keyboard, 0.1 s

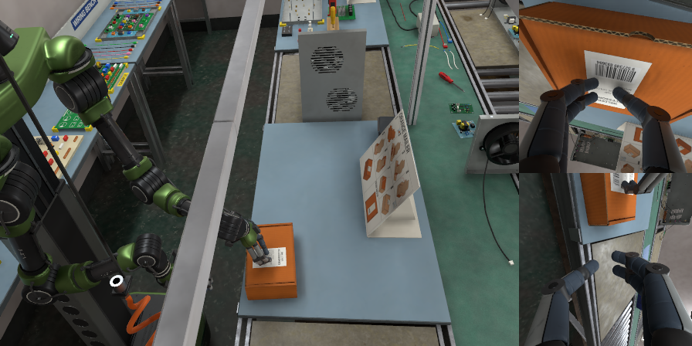R -297 1182 755, 76 64 0, 64 -76 0, 18, tips 0 -18 145, 12 17 147, -12 17 146. L -116 1242 900, 42 90 -14, 1 15 99, 20, tips 0 19 145, 12 -18 146, -12 -18 146. Base. Camera 1342, -8 69 72, 99 11 0

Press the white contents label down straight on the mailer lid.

L> a5 r1 w3
